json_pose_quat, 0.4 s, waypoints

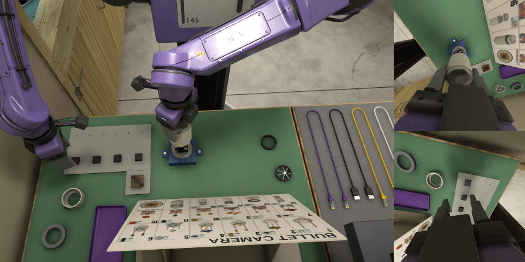R 440 -405 121, 0 0 -100, -93 -36 0, 50. L 406 -110 175, 0 0 -100, 81 -59 0, 58. Base. Camera 746 -87 796, -46 3 -89, 6 100 0
{"right": {"position": [0.440, -0.405, 0.121], "rotation": [0.000, -0.825, 0.565, 0.000], "gripper": 0.050}, "left": {"position": [0.406, -0.110, 0.175], "rotation": [0.001, 0.891, 0.454, -0.001], "gripper": 0.058}, "base": [0.000, 0.000, 0.000]}

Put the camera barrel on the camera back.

{"left": {"position": [0.403, -0.111, 0.163], "rotation": [0.001, 0.893, 0.450, -0.001], "gripper": 0.054}}
